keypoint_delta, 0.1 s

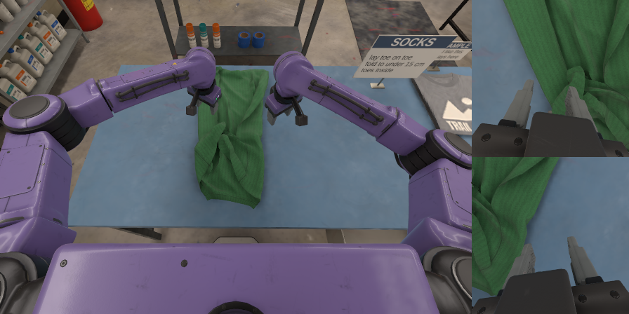R 139 534 422, 5 98 20, 84 -15 52, 50. L -101 561 485, -5 97 24, 86 16 -48, 49. Base. Head 0 63. Camera 1535, 0 89 45, 100 0 0

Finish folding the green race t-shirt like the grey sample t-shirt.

R509494481489497497502507473 L516498492511498499500508476 B500500500
